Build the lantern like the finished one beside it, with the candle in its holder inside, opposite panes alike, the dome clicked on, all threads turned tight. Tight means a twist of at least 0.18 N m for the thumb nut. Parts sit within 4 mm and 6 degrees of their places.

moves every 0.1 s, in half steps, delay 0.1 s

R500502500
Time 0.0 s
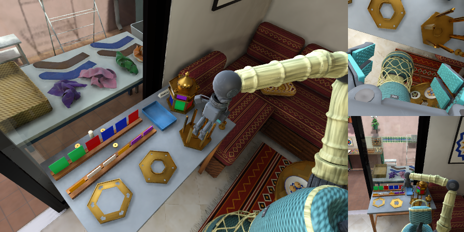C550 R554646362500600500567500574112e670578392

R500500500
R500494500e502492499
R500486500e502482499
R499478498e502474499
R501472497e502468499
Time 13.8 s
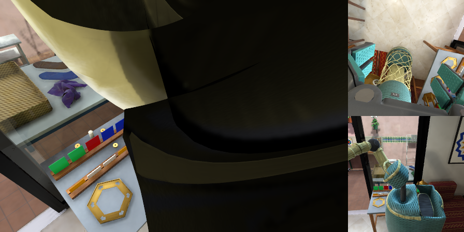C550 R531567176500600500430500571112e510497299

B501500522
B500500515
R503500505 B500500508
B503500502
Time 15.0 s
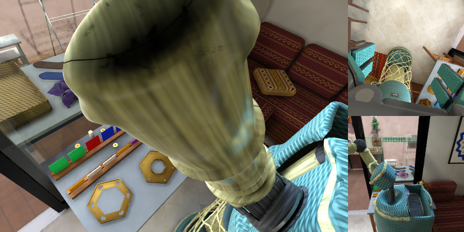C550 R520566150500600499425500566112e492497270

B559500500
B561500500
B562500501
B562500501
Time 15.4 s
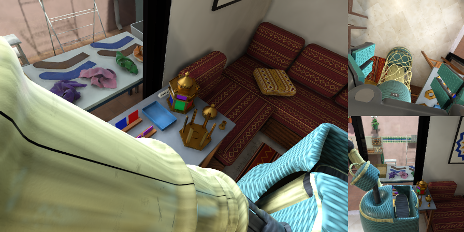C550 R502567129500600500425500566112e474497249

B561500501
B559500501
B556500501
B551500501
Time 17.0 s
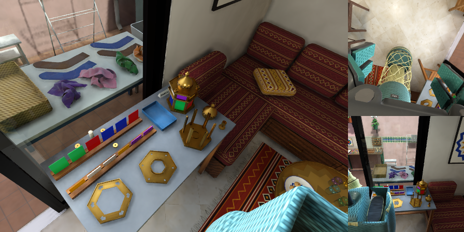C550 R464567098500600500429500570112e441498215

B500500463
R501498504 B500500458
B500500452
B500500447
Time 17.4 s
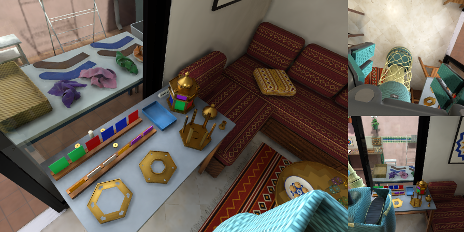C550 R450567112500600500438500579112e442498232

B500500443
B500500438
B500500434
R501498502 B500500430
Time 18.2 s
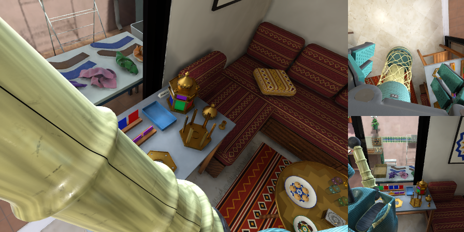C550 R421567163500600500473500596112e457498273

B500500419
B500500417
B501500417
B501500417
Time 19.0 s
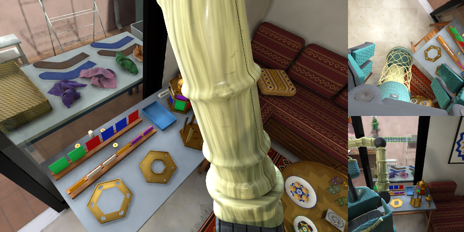C550 R416567243500600500527500596112e508498320

B500500423
R501500497 B500500426
B500500429
B500500433
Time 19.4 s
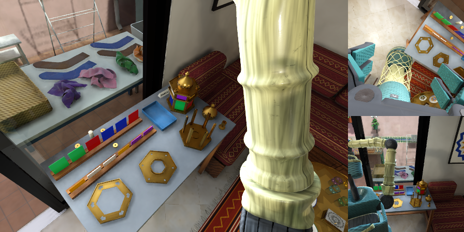C550 R428567276500600500548501588112e535498330

B500500437
B500500441
B500500445
B500500451
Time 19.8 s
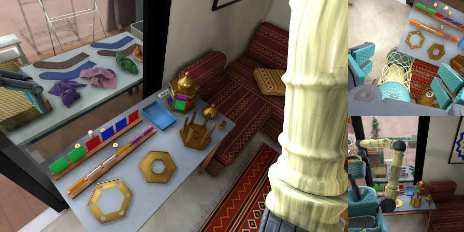C550 R442567299500600500564501577112e557498333

R498500497 B500500456
B500500461
B500500467
B500500473
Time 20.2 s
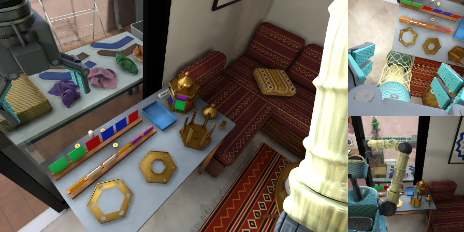C550 R454567313500600500573500569112e572498332

B500500479
B500500485
R498500497 B500500491
hold
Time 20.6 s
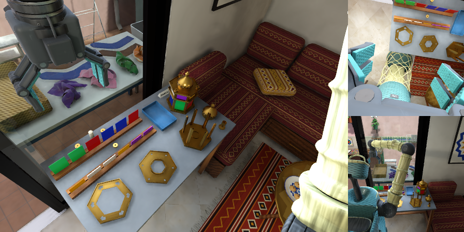C550 R459567318500600500576501565112e578498332

hold
hold
hold
R501500502
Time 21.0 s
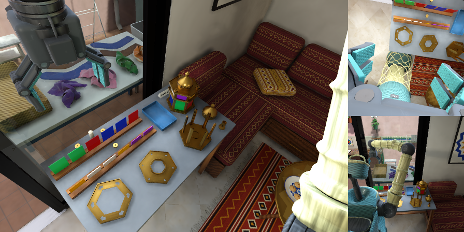C550 R459567318500600500576500565112e578498332

R502502506498498501500
R501504512
R502506518498498501500e506514523
R505506521497496502500e508520530
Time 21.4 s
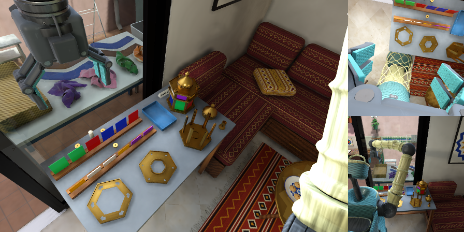C550 R459568321499600499575502566112e579500335

R506508527497496502500e512522533
R507510532498496504500e513526534
R508514533496496505500e517530539
R510516539496496505500e519534543
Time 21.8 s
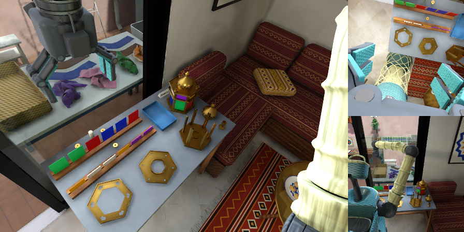C550 R460570327497600496573505568112e581504340

R511518545495494503500e520538544
R512520550496494505500e522542548
R514524553494494506500e527546551
R516528557494494506500e530550552
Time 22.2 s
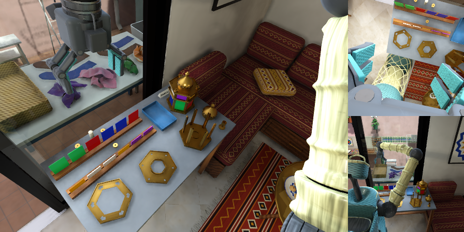C550 R463575339493599492569511571112e588515353

R520532562496496505500e532556551
R522534565496496505500e535560551
R526538567496496508500e539564551
R531544571496496508500e545568549
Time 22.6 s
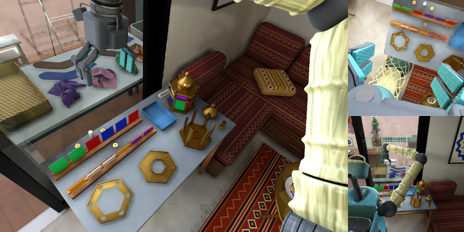C550 R468582353488599488566517573112e595528365

R535548573497496507500e546572546
R537552576497498507500e548574543
R540556577497498507500e552576538
R547558577499498506500e554578534
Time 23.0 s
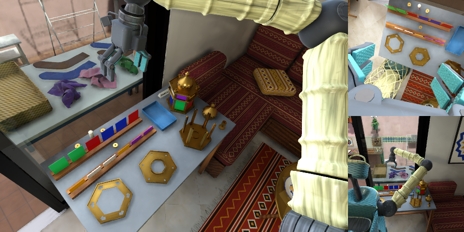C550 R477594370483597485563522574112e606545374

R552562578499500506500e559580530
R557566577499500506500e563582525
R563572576501502504500e563578518
R567574575e565576511
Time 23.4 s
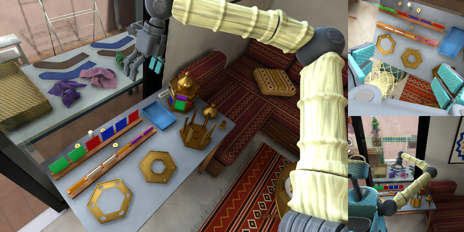C550 R487607386480597484562526574112e616559379

R572574572501502502500e569576506
R577576569501502502500e570574501
R584578564503504501500e573570494
R589578561503504501500e576568488
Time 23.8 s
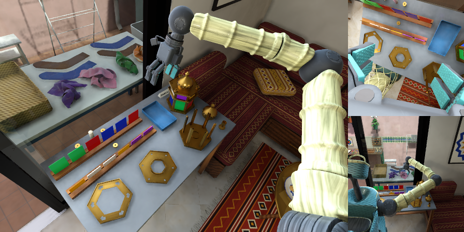C550 R507626404478596485563526573112e635580380

R594576557504504499500e573562483
R596574553505506497500e572558478
R599572547504506495500e570554475
R601572543504504495500e569550470
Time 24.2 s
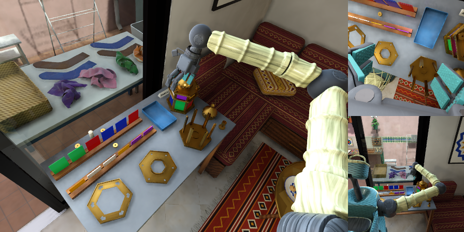C550 R529643417478597488566523571112e651593376

R603568539504504495500e569542466
R604562533506506494500e563534465
R605560528504506492500e564532462
R604556522504504492500e558526461
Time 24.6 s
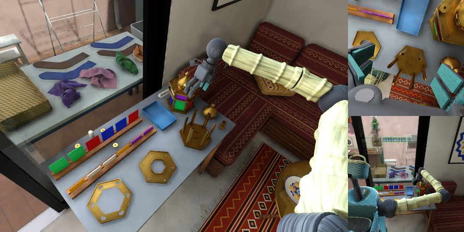C550 R552658425482598492570519569112e666602368

R602550519506504491500e555522463
R599544515505504489500e549518462
R594540511503504491500e548512463
R589534507503504491500e543510464
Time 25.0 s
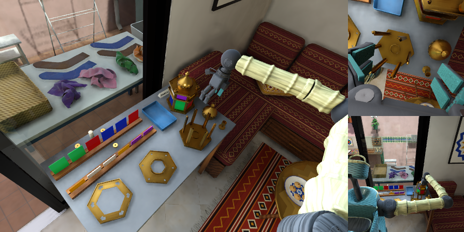C550 R575669429488599495573512568112e678605359

R585530505503504491500
R579526502503502491500
R572522500504502492500
R564518498503502493500
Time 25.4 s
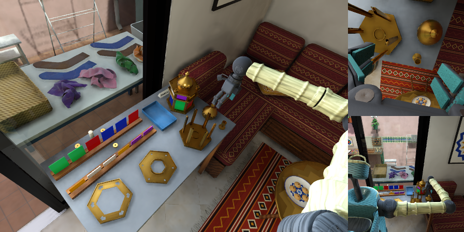C550 R593675430494600498575506566112e686607351

R555514496502502492500
R545512496502502492500
R535508495501502494500e518496483
R530504494502502496500e514494486
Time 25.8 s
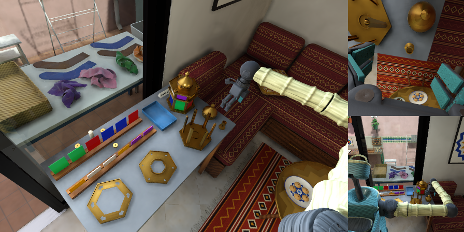C550 R605678431498600499576502565112e691607346

R520502494502500496500e511498491
R508500494e505500497
R499498496
hold
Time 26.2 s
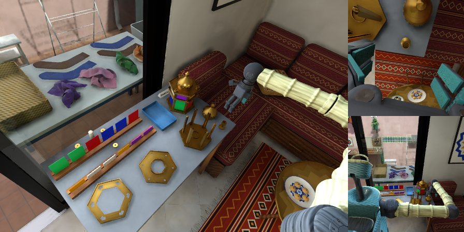C550 R608679430500600500576500565112e692607345

hold
hold
hold
hold
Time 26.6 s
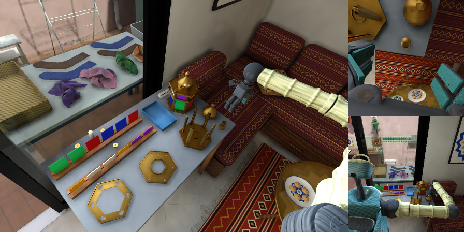C550 R608679430500600500576500565112e692607345

R494498494
R491498494
hold
hold
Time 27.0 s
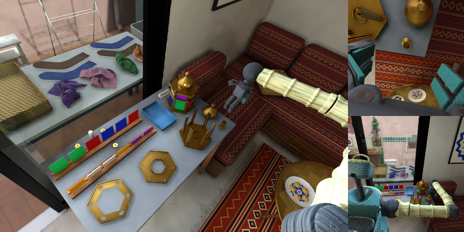C550 R607678429500600500576500565112e692607345

hold
R499520498500500500489
R500542500500500500475
R501556502
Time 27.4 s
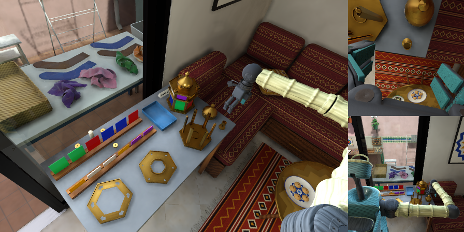C550 R607683429500600500576500565098e692607345

R499560503500500500473
R499562503
R500562500500500500481
R502562499
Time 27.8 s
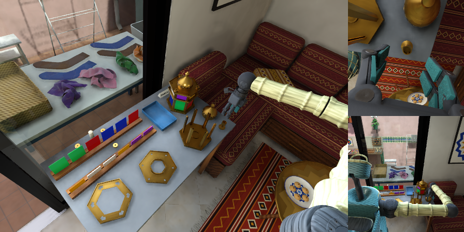C550 R607696430500600500576500565060e689608348

R501560502500500500488
R498552501
R498540501
R500522500
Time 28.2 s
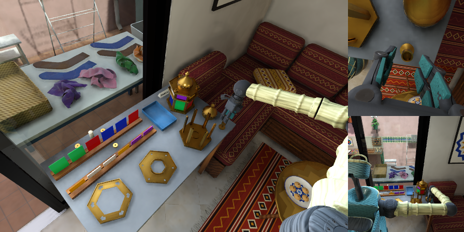C550 R607708430500600499576500565048e687608350

hold
hold
hold
hold
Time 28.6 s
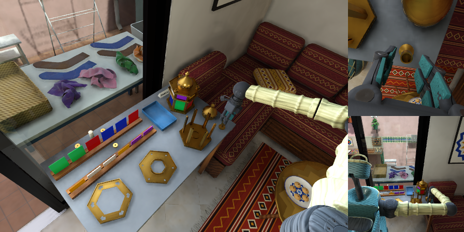C550 R607708431500600500576500565048e687608351

R499498498
hold
hold
hold
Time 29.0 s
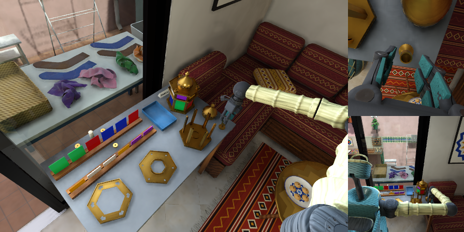C550 R607708431500600500576500565048e687608350

R498512497
R498526497
R499534498
R499534498
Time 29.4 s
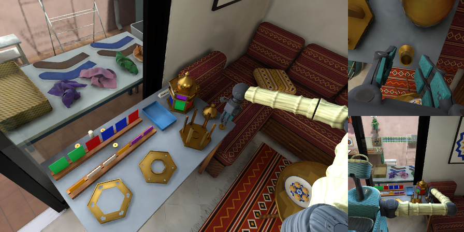C550 R607713431500600500576500565048e686609352

R498530497
R499524496
R501514497e495508503
Re497508502
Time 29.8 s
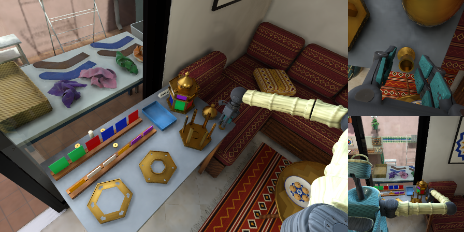C550 R607718431500600500576500565048e685610353

hold
hold
R499500498500500500474
hold
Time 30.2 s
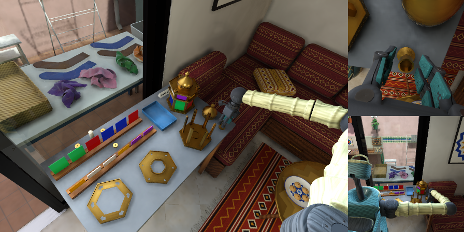C550 R607718431500600500576500565042e685610353

hold
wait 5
R499502498
hold
hold
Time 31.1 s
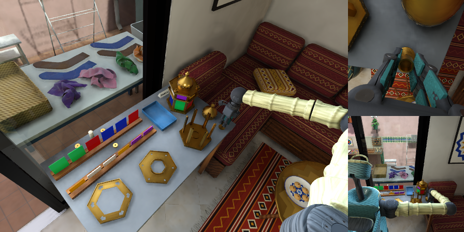C550 R607718431500600500576500565026e685610353

R499482498
R496458498
R489436495500502500500
R481420489
